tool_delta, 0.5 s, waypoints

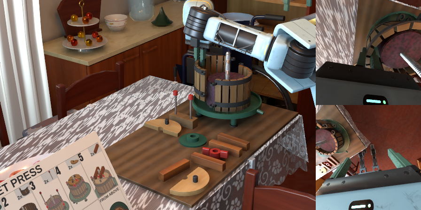R 529 488 1934, 0 100 0, 85 0 52, 110. L 149 701 1903, -1 100 0, 79 0 -62, 14. Base. Camera 906, -1 42 91, 100 3 0

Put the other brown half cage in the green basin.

R500500500 L500509509498499500486 B500500500
